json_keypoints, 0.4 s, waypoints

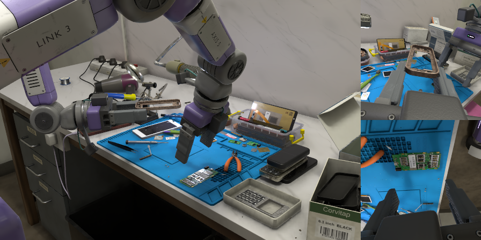R 563 -73 79, -1 37 -93, -99 -13 -4, 77. L 539 79 136, 77 -64 0, -64 -77 0, 47. Camera 28 -642 463, 61 70 -37, 74 -67 -5
{"right": {"points": [563.6, -117.2, 190.5, 610.7, -66.6, 81.1, 514.3, -79.0, 77.1]}, "left": {"points": [447.1, 156.4, 136.2, 517.8, 53.9, 136.3, 560.5, 105.0, 136.3]}}

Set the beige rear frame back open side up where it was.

{"right": {"points": [561.2, -80.7, 257.1, 604.5, -41.5, 142.8, 519.5, -74.0, 135.9]}, "left": {"points": [446.8, 156.3, 136.3, 520.9, 57.7, 136.3, 557.1, 101.2, 136.5]}}
